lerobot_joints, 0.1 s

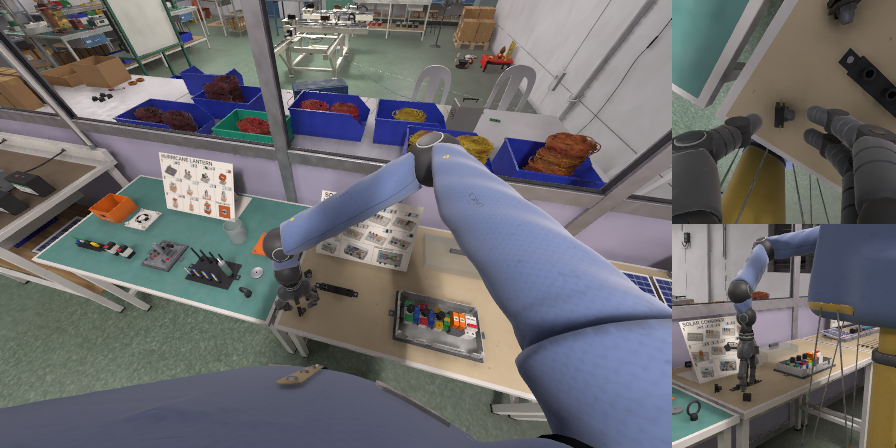R joints 82 -11 -120 109 -66 -16 -95, 397 226 72, 0 0 -100, 55 -84 0, 50, tips 0 -37 176, 15 35 178, -15 36 178. Torso joints 845. Base. Camera 132 18 906, 62 16 -77, 24 -97 0
{"j1.pos": 82.3, "j2.pos": -11.0, "j3.pos": -119.7, "j4.pos": 108.7, "j5.pos": -65.6, "j6.pos": -16.3, "j7.pos": -94.9, "grip.pos": 33, "thumb_x.pos": 0.0, "thumb_y.pos": -37.2, "thumb_z.pos": 176.3, "index_x.pos": 15.2, "index_y.pos": 35.4, "index_z.pos": 177.8, "middle_x.pos": -15.2, "middle_y.pos": 35.5, "middle_z.pos": 178.1, "t1.pos": 844.6, "forward.pos": 0.0, "left.pos": 0.0, "turn_left.pos": 0.0}

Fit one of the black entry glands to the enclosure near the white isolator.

{"j1.pos": 80.8, "j2.pos": -11.0, "j3.pos": -121.1, "j4.pos": 107.8, "j5.pos": -64.7, "j6.pos": -17.6, "j7.pos": -95.8, "grip.pos": 28, "thumb_x.pos": 0.0, "thumb_y.pos": -33.2, "thumb_z.pos": 176.3, "index_x.pos": 15.2, "index_y.pos": 31.4, "index_z.pos": 177.8, "middle_x.pos": -15.2, "middle_y.pos": 30.5, "middle_z.pos": 178.0, "t1.pos": 844.4, "forward.pos": 0.0, "left.pos": 0.0, "turn_left.pos": 0.0}
